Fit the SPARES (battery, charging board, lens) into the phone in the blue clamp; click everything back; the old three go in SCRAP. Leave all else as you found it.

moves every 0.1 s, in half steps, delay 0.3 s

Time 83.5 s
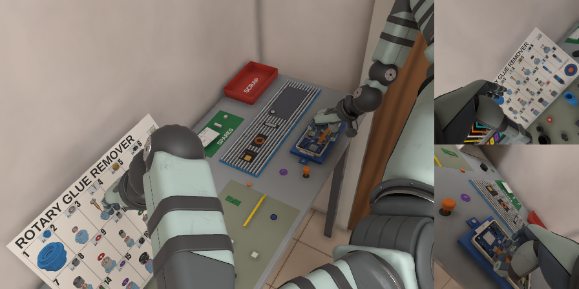C546 R557715450499600500416500554007t514525590i515552591m505536562r492534555e608610469 L454644342500600500585500447081t513510603i518411604m503411605r489410602e495592266

Rt500502500i500501500m500500501r500500501
Rt500501500i500499500
Rt500503499i500498499m500500499r500500499
Rt500501501i500501501m500499500r500499500
R500504500t500501501m500499500
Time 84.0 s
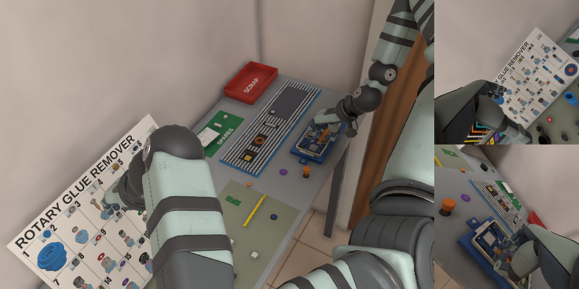C546 R557715450499600500415500553004t515526590i515550591m505537562r492534555e608610469 L454644342500600500585500447081t513510603i518411604m503411605r489410602e495592266

R500514500m500500501r500500501
R500518500
R500518500
R500514500
R500508500
R502506500
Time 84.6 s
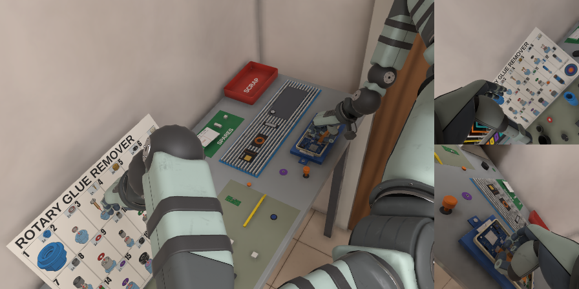C546 R557717450499600500415500553003t515528591i515551592m505536562r492534555e607612469 L454644342500600500585500447081t513510603i518411604m503411605r489410602e495592266

R502508498
R502508498
hold
hold
Rt501498501
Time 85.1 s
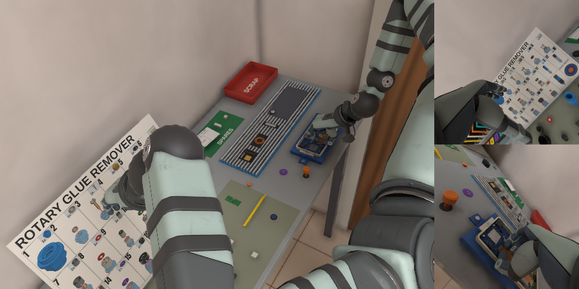C546 R556720450499600500415499553003t514528590i515551592m505537563r492534556e605615470 L454644342500600500585500447081t513510603i518411604m503411605r489410602e495592266

Ri499500499
Rt501498502
Ri499500500
hold
hold
R502502500t501498502
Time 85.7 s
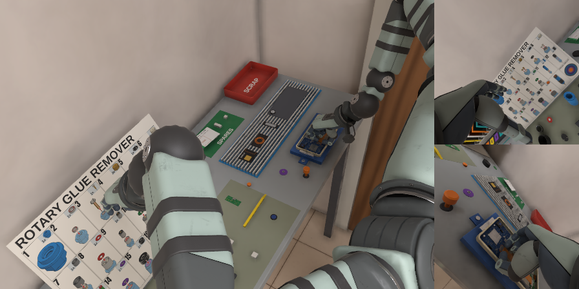C546 R556720450499600500415500553003t514528589i515551591m505537563r492534556e605615470 L454644342500600500585500447081t513510603i518411604m503411605r489410602e495592267

R502500500t501497503
hold
Rt501498502
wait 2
Rt500503500i500496500
Rt500505500i501495500
R504502499i501495500
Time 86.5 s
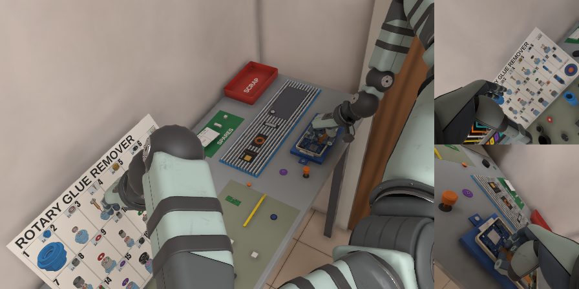C546 R556720450499600500415499553004t515527591i515551592m505537563r492534556e605614470 L454644342500600500585500447081t513510603i518411604m503411605r489410602e495592266

Rt500504500i500500499
Rt500501498i500496498
Rt501507495i502490494m500500498r500500498
Rt502512492i503484491m500500497
Rt502515491i503484490r500500497
Rm500500497
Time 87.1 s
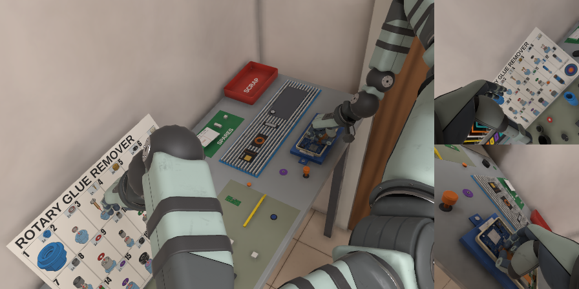C546 R556720450499600500415499553000t514531591i515550592m505537563r492534556e605615470 L454644342500600500585500447081t513510603i518411604m503411605r489410602e495592266

Rm500500497r500500498
Rr500500498
Rm500500497r500500498
hold
R505498497m500500497r500500498
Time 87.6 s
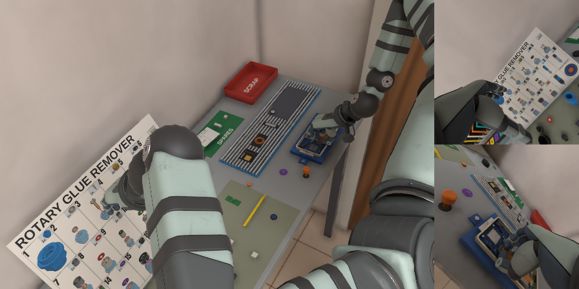C546 R556720450499600500416499554000t515530590i516549592m505537557r492534552e605615470 L454644342500600500585500447081t513510603i518411604m503411605r489410602e495592266

R505496497
R503492496
R503488496i503484489m500501498r500501498
R504488499
R502486500
R500482498
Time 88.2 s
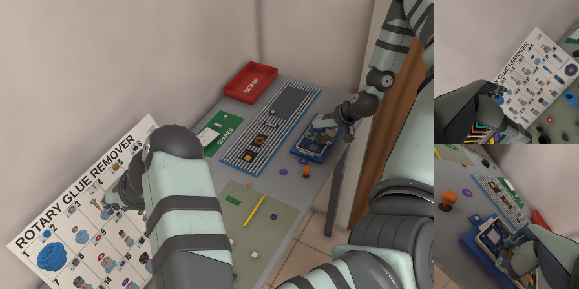C546 R556719450499600500416500554000t515530591i516549593m505537554r492534549e606614470 L454644342500600500585500447081t513510603i518411604m503411605r489410602e495592266

R500478498r500501499
R502482500t503511494i503488493
R502490500t503506496i502492495
hold
hold
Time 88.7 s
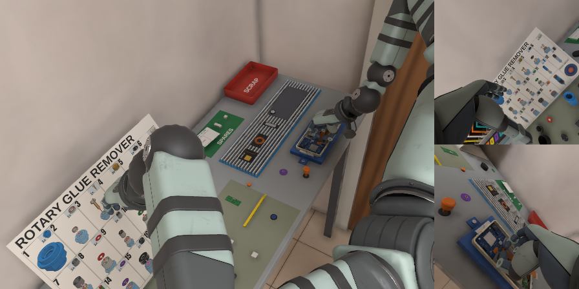C546 R556715450499600500415500553000t513530591i515549592m505538553r492535547e607610469 L454644342500600500585500447081t513510603i518411604m503411605r489410602e495592266

hold
R499488504
R494476513
R485476532
R478482553
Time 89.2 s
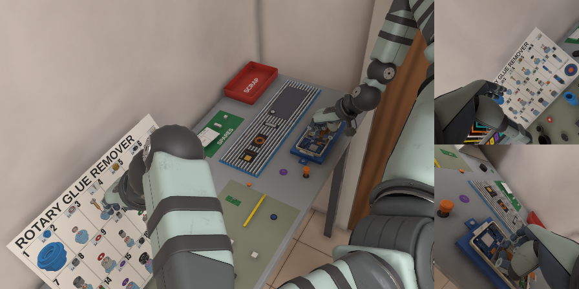C546 R556714450499600500416500553001t515529590i516548592m505538553r492536547e607609469 L454644342500600500585500447081t513510603i518411604m503411605r489410602e495592266

R471490573t502508496e487476492
R468496584i501492496
R465500590t502509496i501491495
R465504588
R465512586t502510495
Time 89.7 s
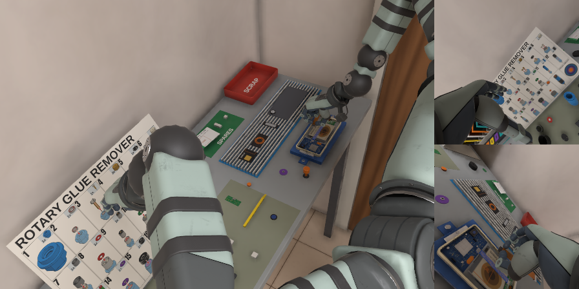C546 R551709462500600500416500554001t515529590i516548592m505538553r492536547e605600466 L454644342500600500585500447081t513510603i518411604m503411605r489410602e495592266

R468522580
R477530561i501490494
R486534538
R493530519t502511494i501489493
R499524508t502512494
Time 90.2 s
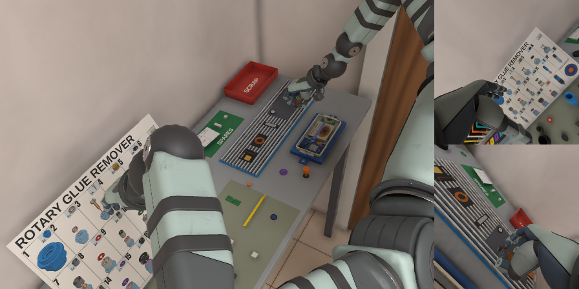C546 R541713486500600500416500554001t515530590i516548592m505538553r492536547e597603467 L454644342500600500585500447081t513510603i518411604m503411605r489410602e495592266

R500516502
R500510500t502512493i501488493
R502508498t503513493
R502508498
Ri500488492
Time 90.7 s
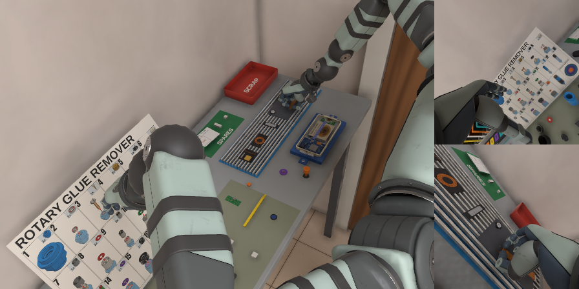C546 R539720492500600500416500554001t515530591i516548592m505538553r492536547e593611468 L454644342500600500585500447081t513510603i518411604m503411605r489410602e495592266

R500502498
Rt502514492i500486491
R502502500t503515491i502485490
Rt504516490
hold
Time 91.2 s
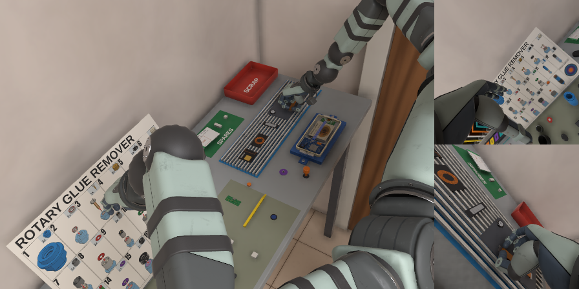C546 R539722492499600500416500554001t515530591i516548592m505538553r492536547e592612468 L454644342500600500585500447081t513510603i518411604m503411605r489410602e495592266

hold
R502500500
hold
hold
hold
Rt502510495i501490494
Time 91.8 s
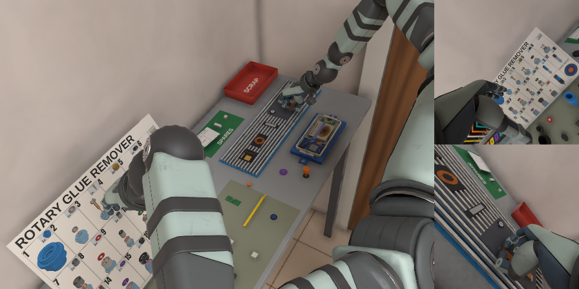C546 R539722492500600500416500554001t515530591i516548592m505538553r492536547e592612468 L454644342500600500585500447081t513510603i518411604m503411605r489410602e495592266

Rt500502499i500498499
Rt500499500i501500500
Ri500501500
R504500499500502500500t500498500i500502500
R502500498
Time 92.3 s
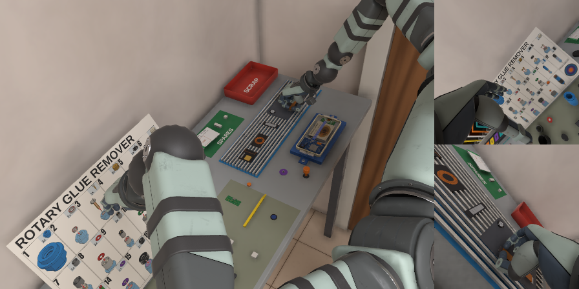C546 R539722492500600500416500554001t514529591i515548592m505538553r492536547e592612468 L454644342500600500585500447081t513510603i518411604m503411605r489410602e495592266

Rt500495500i500505500
Ri499506500m500499504r500499503
Rm500498506r500499504
Rm500499507r500499504
Ri500500499m500500505r500499505
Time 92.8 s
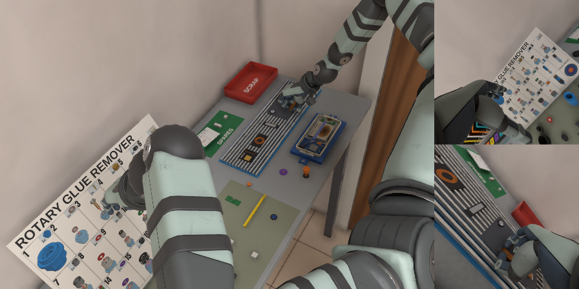C546 R539722492500600500416500555006t514526590i515552592m505538553r492536547e592612468 L454644342500600500585500447081t513510603i518411604m503411605r489410602e495592266

Rm500501504r500499504
Rr500499504
R502494498
R502490498m500500501
R502486498
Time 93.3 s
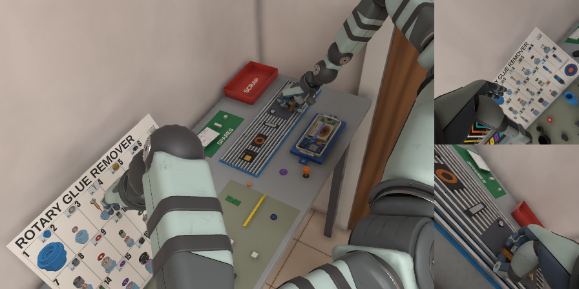C546 R539722492500600500416500555009t514524590i515555591m505537561r492534554e592612468 L454644342500600500585500447081t513510603i518411604m503411605r489410602e495592266

R502480498
R502474498
R502476498
R500484498
hold
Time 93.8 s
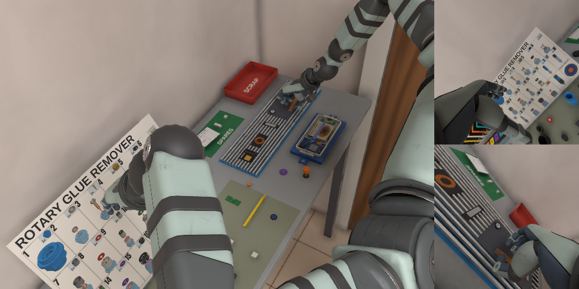C546 R539719492500600500416500554009t514524590i515555591m505537562r492534555e593610468 L454644342500600500585500447081t513510603i518411604m503411605r489410602e495592266

hold
R505488493t500501500i500499500
R509478481t500503500
R514480460t500504499i500496499m500500499
R519488440500498500500t500501500i500499500m499500500
